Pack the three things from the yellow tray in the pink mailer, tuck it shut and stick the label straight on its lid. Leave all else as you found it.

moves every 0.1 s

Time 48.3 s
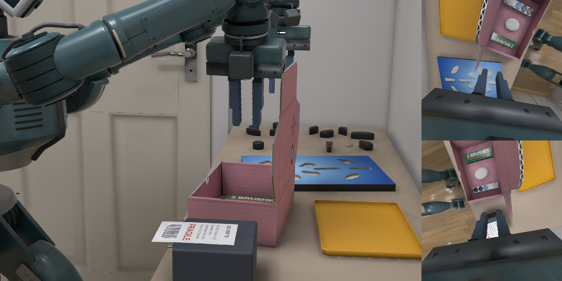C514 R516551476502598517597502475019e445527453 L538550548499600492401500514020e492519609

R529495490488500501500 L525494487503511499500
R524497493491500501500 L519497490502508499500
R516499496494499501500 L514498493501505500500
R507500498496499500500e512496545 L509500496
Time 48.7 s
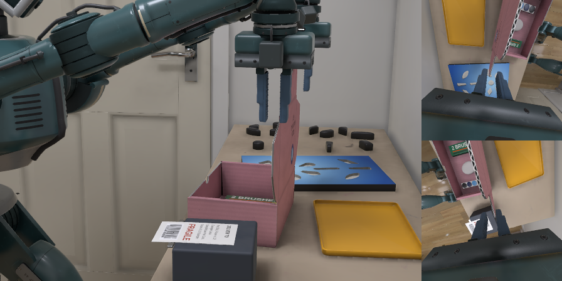C514 R524550474501600507597501475019e454521478 L545549545498600494403499524020e491519592

R502501499498500500500 L503500498501501499500
hold
hold
hold
hold
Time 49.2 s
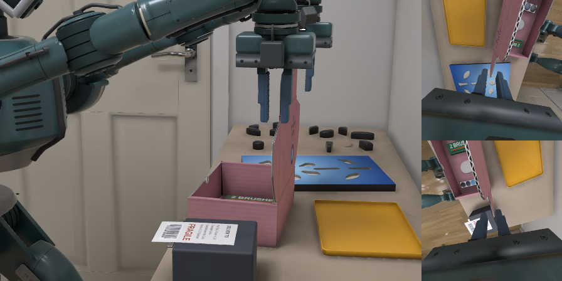C514 R524550473501600505597500475019e455521483 L546549544498600495403500525020e491519590

hold
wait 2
R501502501e499501492 L500503500
R501505501 L499506500
R501510501 L499511500
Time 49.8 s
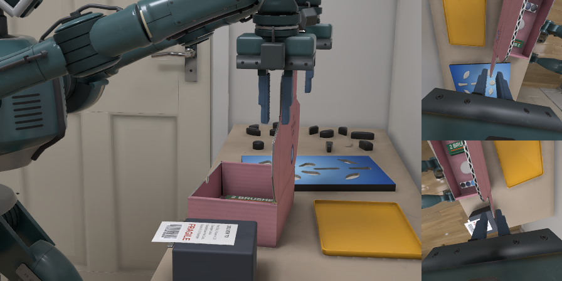C514 R525551474501600505597501475019e454521479 L545550544499600495403500525020e491519591

R500514502500501500500 L499515500
R500517502 L499518500
R500519502500500500496 L499518500499500500496
R500515501 L500515500
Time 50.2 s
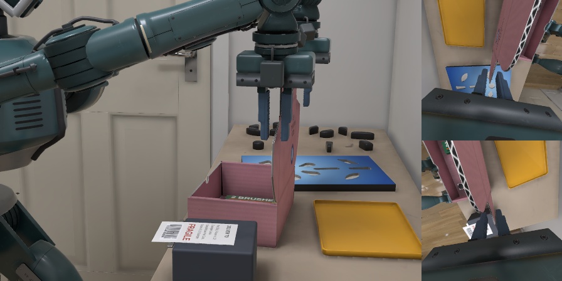C514 R525558474501600505597501474017e453526470 L545557544499600495403500525020e493523596

R501510500501500500496 L500510500
R500505500501500500496 L500505499500500500496
R500502500500500500496
L500500500500500500497
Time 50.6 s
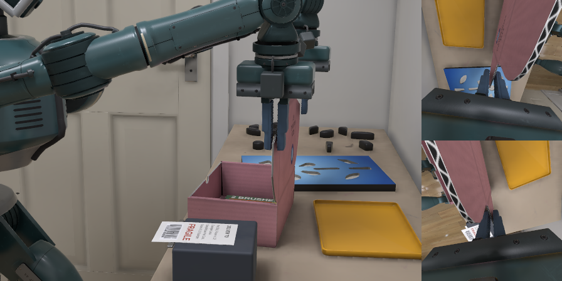C514 R525561474501600505597501474008e453527468 L545560544499600495403500525012e494524597

R500500500500500500497
L500500500500500500497
R500500500500500500497
hold
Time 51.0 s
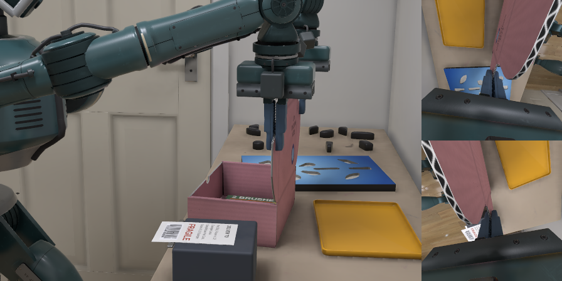C514 R525561474501600505597501474002e453527468 L545560544499600495403500525003e494524597

hold
R500499500500500499505 L499500500501500500497
R499499500
hold
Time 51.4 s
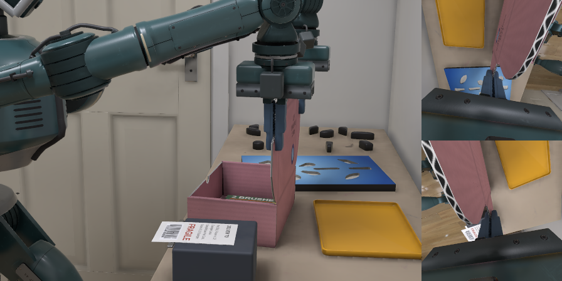C514 R525561474501600505596501474002e452527467 L545560544499600495403501525002e494524597

L500501501500500501505
hold
L500500500
hold
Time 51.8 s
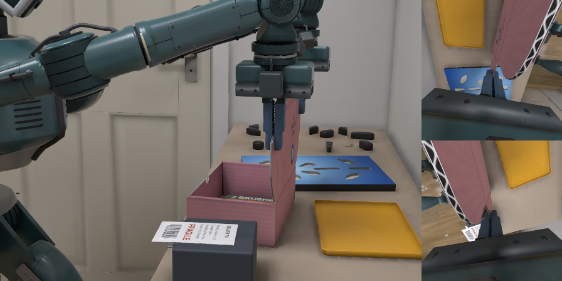C514 R525561474501600505596501474002e452527467 L545560544499600494403500525002e494524597

hold
R500499501500502500500 L499500501501498501500
R500499501500505500500 L498500501501495500500
R499499501500509499500 L497500500501491500500
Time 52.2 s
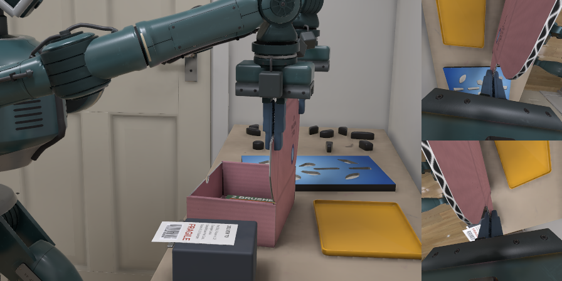C514 R524561474501600505595501470002e453527467 L545560544499600494402500522002e494524598

R497500502500512499500 L496500500501488500500
R497500503500516499500 L496501500501484500500
R497499503500518499500 L495501500500482500500
R497499504500519499500 L495500499500481500500
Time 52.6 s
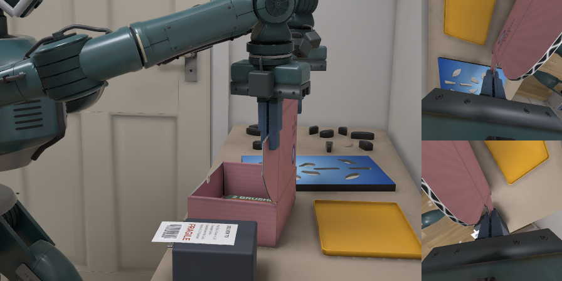C514 R523561475502600504588500453002e451528463 L543560544500600494400501503002e494523601

R498500504501519499500 L495500498501481500500
R498500505501519499500 L495500498501481501500
R498499505500519499500 L495500497500481501500
R498499506500519499500 L495500497500481500500
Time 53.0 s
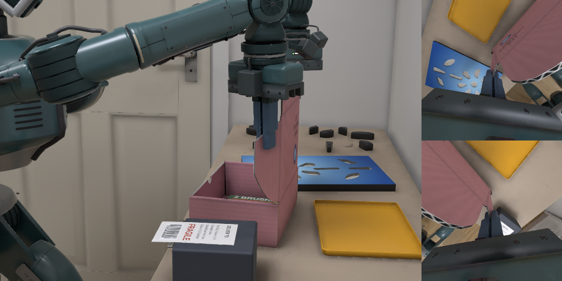C514 R522561477503600503569500427002e450528461 L541560544502600494404501471002e494523602

R498499506501519499500 L495500496500481500500
R499499506501519499500 L495500495500481500500
R500499507500519499500 L496501495500481500500
R500499507500519498500 L496501495500481501500
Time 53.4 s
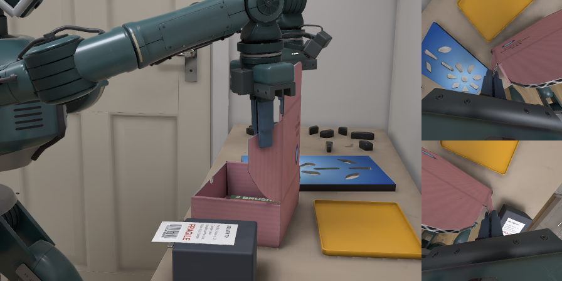C514 R521561478504600502545500411002e449528460 L540560542504600495417501445002e493522603

R500500508501519498500 L496501494500481501500
R502500507501519498500 L497501493500481500500
R502500508501518499500 L497501493500482500500
R502499508500518499500 L497501493500482500500
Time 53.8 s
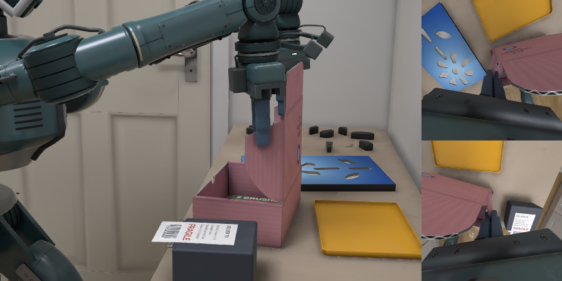C514 R520561481505600501521500402002e449528460 L538560541506600496433501425002e493521602

R503500508500518499500 L498501492500481500500
R503500509500518498500 L498501492500482500500
R502500509500518497500 L497501492499482499500e498495496
R501501510500517495500 L495502493498483497500e498494501
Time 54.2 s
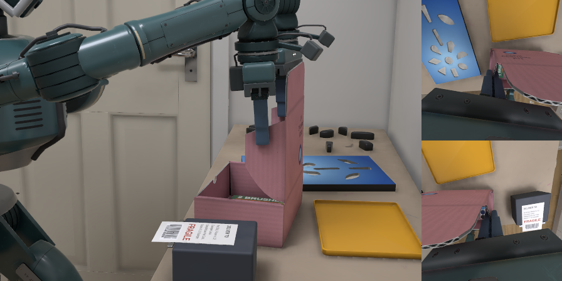C514 R521561483507600499489499401002e449527461 L537560538508600497461501408002e492520600

R499502509500515493500 L494503493497485495500
R496504509499513490500 L491505495496487492500
R493505509498510487500 L489507497495490489500
R490507509498506485500 L487509499495494486500
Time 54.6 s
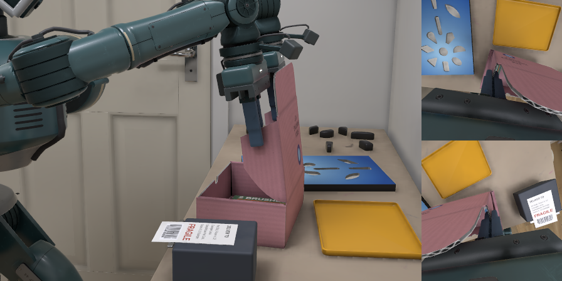C514 R519563486520598494468500405002e445528454 L534562537521598495481499402002e491517607

R489509508497502483500 L487511500495497484500
R488511507496499482500 L487513501495500483500
R488512506495497483500 L488514502496503483500
R489513505494495483500 L489515503498505483500
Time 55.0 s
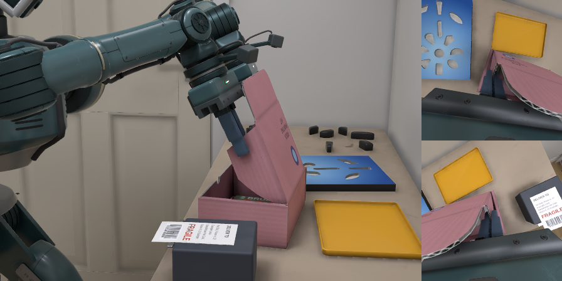C514 R514567488544589486466503406002e437531443 L529566538546588489482496402002e490516617

R489513504493494484500 L489515503499505483505
R490514504493494484500e487506487 L490516503499505483500
R491515504493495484500 L491517503499505483500
R492516504493495484500 L492517502499504483500
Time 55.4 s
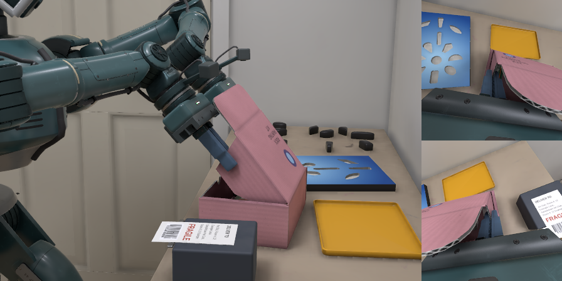C514 R509573488566572481472500404002e432534437 L525572540567572482475499403002e489518623

R493516503493496484500 L493517501499503483500e504506494
R494515503495496485500 L495516500499502485500e505507491
R495513504496497488500 L496514500499501487500e506509490
R496510504497498491500 L497510500499501491500e504507491
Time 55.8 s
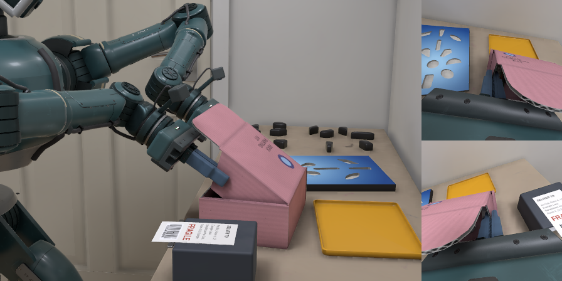C514 R507579488581554477474497403002e430541434 L522578540582553478473502404002e491521621

R497506504498498494505 L498507499500501494500
hold
R499501503 L500502498501500499500
R500501503
hold
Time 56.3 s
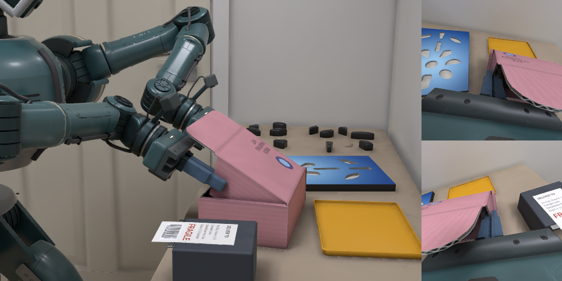C514 R506581489584548476474497403002e430543434 L522580541585548477473502404002e492523619

hold
hold
L500501498501500500516
hold
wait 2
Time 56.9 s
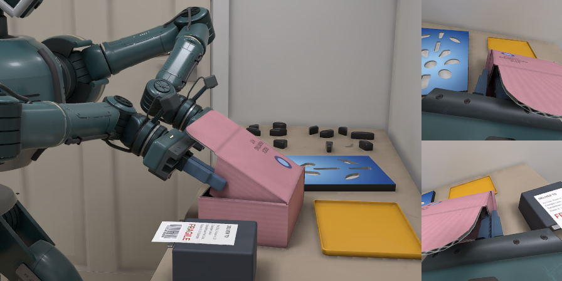C514 R506581489584549477475497403002e430543434 L522580540585548477473503404018e492523618

L499499501
L496497502
L493495505500502501500
L491493508500503502500
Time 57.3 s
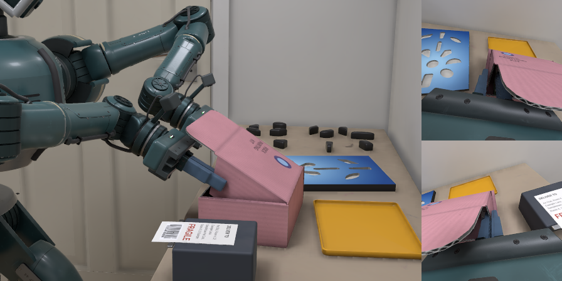C514 R506581489584549477475497403002e430543434 L520579541584549477472503404018e492522620

L491493512500505504540
L493495517501507507540
L497497521501508510540
L501499523501510512540
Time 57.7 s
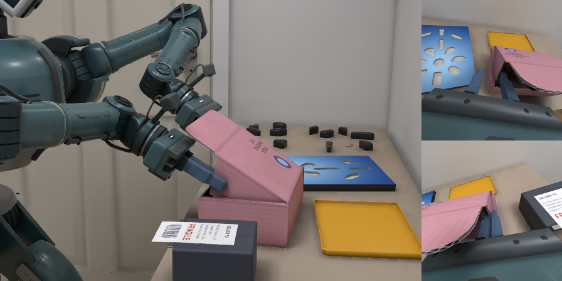C514 R506581489584549477475497403002e430543434 L517577547578555470464501407037e486521635

L504502521501511514540e476504545
L507503517502511514540
L510504511503511513533
L511505507504511513500
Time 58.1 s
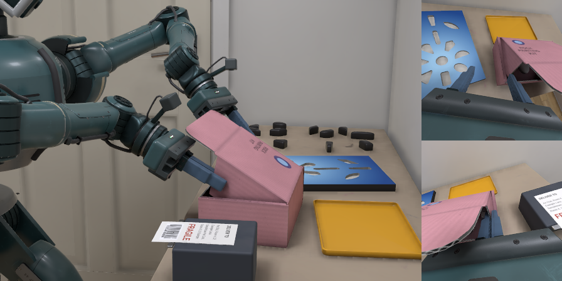C514 R506581489584548477475497403002e430543434 L519578556557572460448493415078e477523650

L512505505504512513500
L513505504504512513500
L513506501504512512500
L514504497502513511500
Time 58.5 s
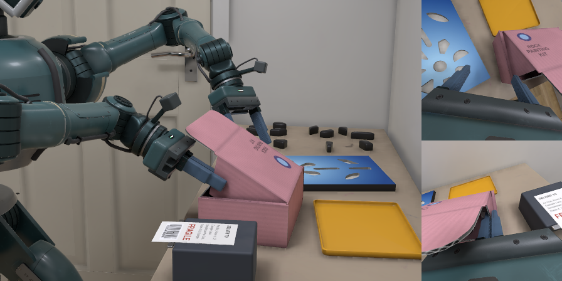C514 R506581489584548477475497403002e430543434 L525580557535583456436486424093e478524650

L515502493499513509500
L516500490495514507500
L517499487493515506500
L517499485492515506500
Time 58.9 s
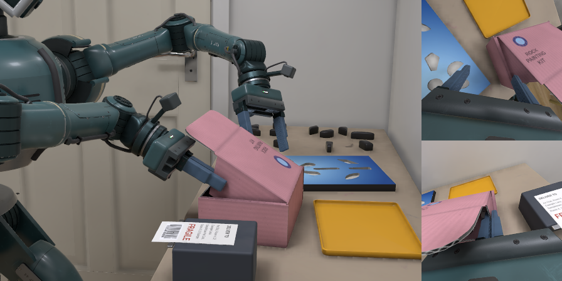C514 R506581489584548477475497403002e430543434 L533580554514583446424474440093e483529645

L515498484491514505500
L513497484489513505500
L510497485488512506500
L507497486487511507500
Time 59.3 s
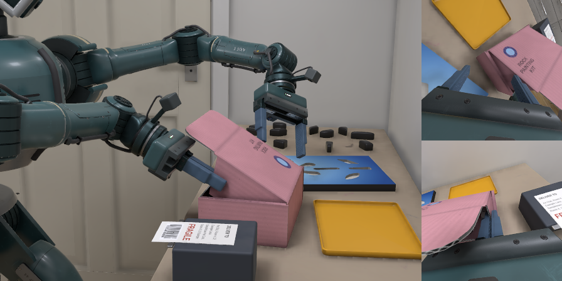C514 R506581489584548477475497403002e430543434 L538580548498575434417461459093e489536638

L505496486487510507500e510514482
L504496486487510507500
L504496487487510507500
L505496487487509507500
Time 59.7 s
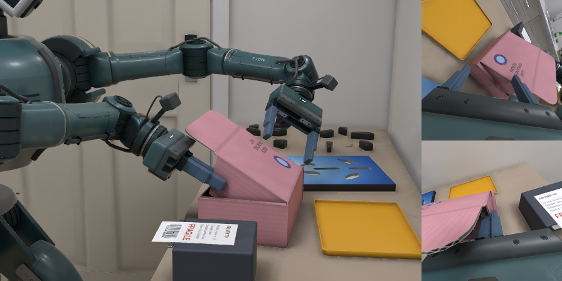C514 R506581489584548477475497403002e430543434 L541578541477558422418445484093e494544629

L504496488488509506500
L503497490490508506500
L502498493492506505500
L502498495495504503500
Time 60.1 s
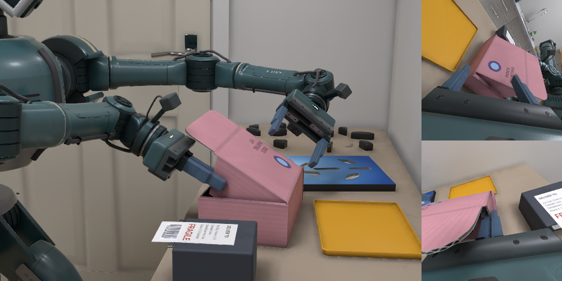C514 R506581489584548477475497403002e430543434 L542576537462542417422437503093e497550617

L501499497497502501500
hold
hold
hold
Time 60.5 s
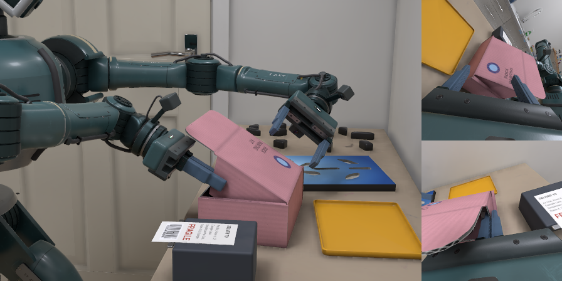C514 R506581489584548477475497403002e430543434 L542576536461540417423436506093e497551615

L499501495
L498501490
L495502482
L493502477500499500500
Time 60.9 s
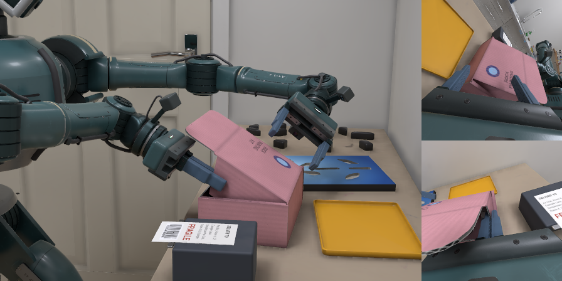C514 R506581489584548477475497403002e430543434 L542576533461540417423436506093e497551613

L490503474
L490505476
L491506482
L493506488500499500500
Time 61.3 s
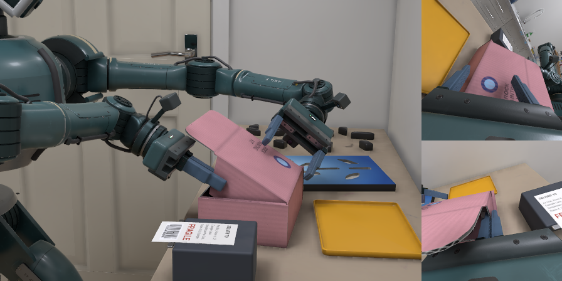C514 R506581489584548477476497403002e430543434 L538578522461540417423436506093e497552610

L495505494
R500501500500499500516 L497504498
hold
L499501500
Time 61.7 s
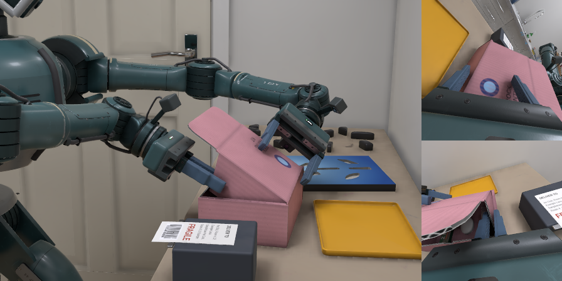C514 R506581489585549478476497403011e430543434 L536580520462540416423436505093e497553611

R500499500 L499501500
hold
hold
R499499500
R493496502
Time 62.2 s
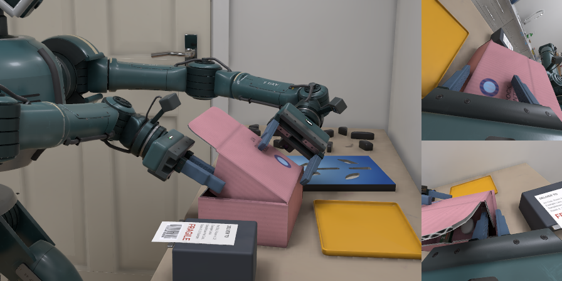C514 R506581489585548478476497403018e430543434 L536580520462539416423436505093e497553611

R486493504500501500500
R480489507
R478488508e499489500
R481490506e499490501
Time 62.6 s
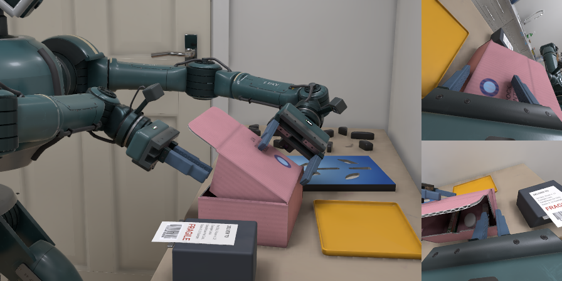C514 R499577492585548477476497403018e429540434 L536580520462539416423436505093e497553611

R486493504
R493496502
hold
R500500500
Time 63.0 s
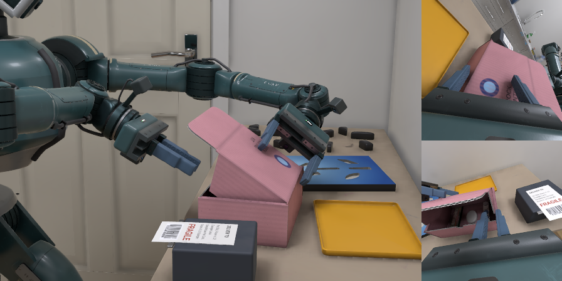C514 R494574493585548477476497403018e429539434 L536580520462539416423436505093e497553611

hold
R500501500500500501496
R499501502502499502500
R499500504504498503500
R498501505506495506496
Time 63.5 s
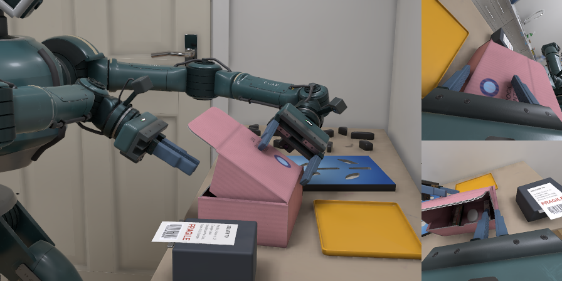C514 R494575494583551480477499403014e428539433 L536580520462539416423436505093e497553611

R497502507508493510500
R496501509510492511497
R496500511511492511500
R495500513511492512497
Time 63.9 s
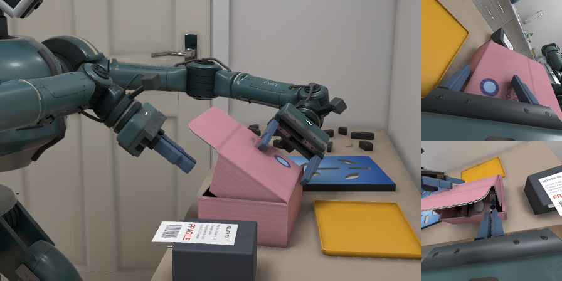C514 R493575497577564495486509401004e423538430 L536580520462539416423436505093e497553611

R495499516511491512500
R496496523511491511500
R497493532511491511500e511494507
R498490540511491512500e519491513
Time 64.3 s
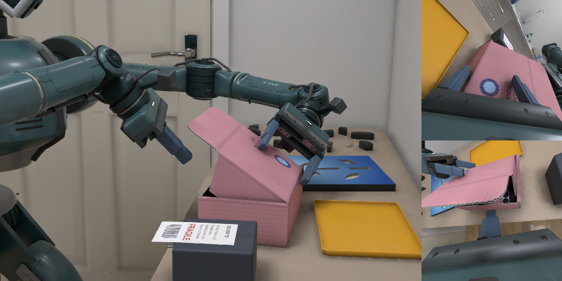C514 R490574508562577518497526403000e424537431 L536580520462539416423436505093e497553611

R498488544511492512500
R497488546511492512500
R497488546511491512500
R498487545511491511500
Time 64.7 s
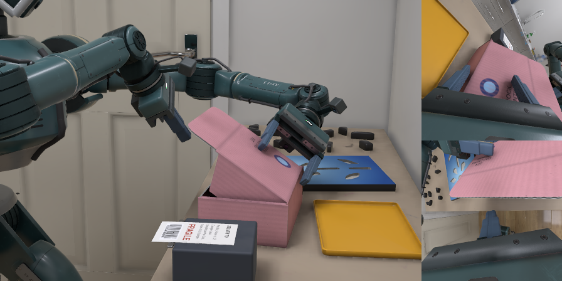C514 R489568528543582538503541409000e435535439 L536580520462539416423436505093e497553611

R499487543511492511500
R502487535511492511500
R506488526511493510500
R511493515508495508500
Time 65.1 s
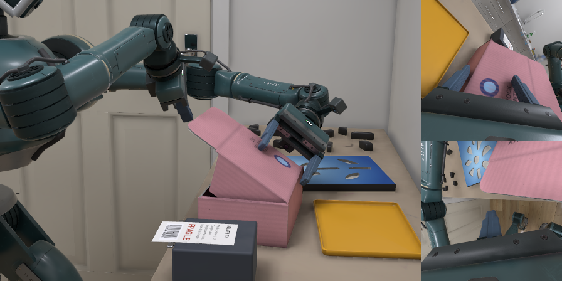C514 R490562543524579556505556418000e444538448 L536580520462539416423436505093e497553611

R515499507505497505500 L500500500501500501500
R517506502503501503500 L501499499501500504500
R516513498501506501500 L502498499501499506500
R513518498500508500500 L503497498501498509500
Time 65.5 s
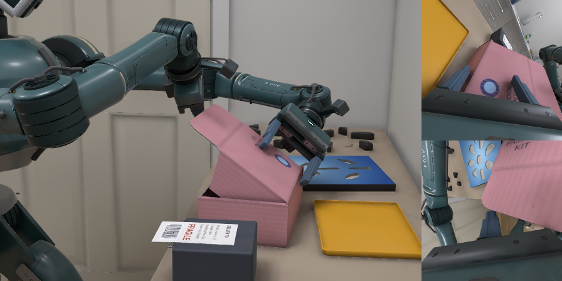C514 R497565545520578559501561420000e447541452 L536580520460538417427432504093e497553610

R511522499500509500500 L504497498501497510500
R511524499501508500500 L503498498501498508500
R513524497501506499500 L500499499501499505500
R517524495500504499500
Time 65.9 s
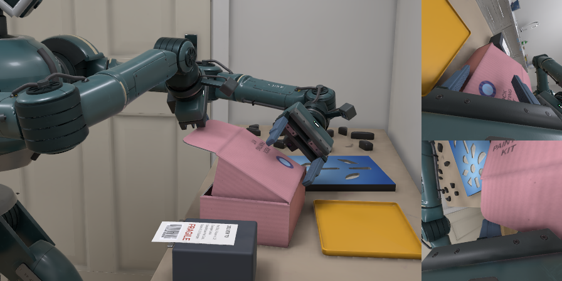C514 R500573545527578557493560421000e447544452 L538579519461535415434425500094e498554606

R520522494 L496500500500502503500
R518516497
R515512498502498500500
R508507499502492500500
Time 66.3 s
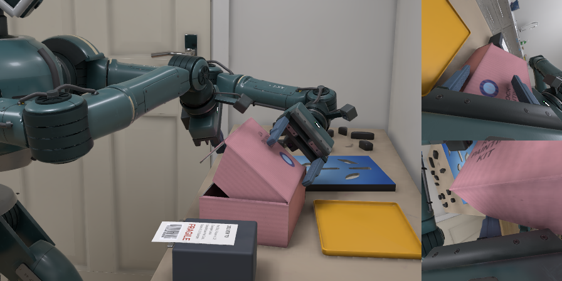C514 R507580544528578555491559420000e448548453 L538579519459534415435424500093e498554606

R500504499501488500500
R493502499501485500500
R490502499501484500500
R491502499500487500500
